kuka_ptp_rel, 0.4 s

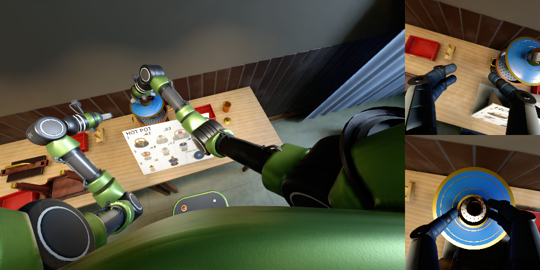R joints -29 41 64 36 -78 93, 681 173 250, 37 12 -92, 32 -95 0, 50, tips 0 -33 144, 12 34 146, -12 35 146. L joints 28 7 127 48 -102 90, 542 353 321, 55 15 -82, 27 -96 1, 58, tips 0 38 146, 12 -37 147, -12 -37 147. Torso joints 722. Base. Camera 96 -11 907, 43 -10 -90, -22 -98 0

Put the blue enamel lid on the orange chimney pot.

R: PTP_REL {A1 -0.23, A2 -0.09, A3 -3.64, A4 -0.39, A5 2.42, A6 -1.76}
R: GRIP(35.6)
L: GRIP(57.7)
